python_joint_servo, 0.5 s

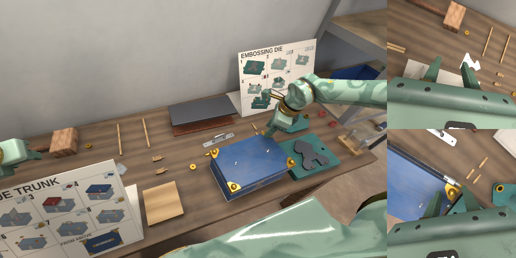R joints 65 76 -91 96 -114 62 -42, 403 -437 962, 14 12 -98, 72 -69 2, 44. L joints 104 62 -123 119 -146 67 59, 475 312 1072, 49 5 -87, 10 -99 0, 44. Torso joints 470. Base. Camera 100 -26 1501, 58 -21 -78, -34 -94 0
right.servo_j([1.133, 1.320, -1.593, 1.683, -1.983, 1.084, -0.728])
right.gripper.move(0.044)
left.servo_j([1.811, 1.079, -2.152, 2.069, -2.548, 1.162, 1.033])
left.gripper.move(0.044)
torso.move(0.470)
base.move(0.000, 0.000, 0.000)

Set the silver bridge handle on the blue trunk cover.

right.servo_j([1.170, 1.129, -1.547, 1.670, -2.160, 1.199, -0.255])
right.gripper.move(0.075)
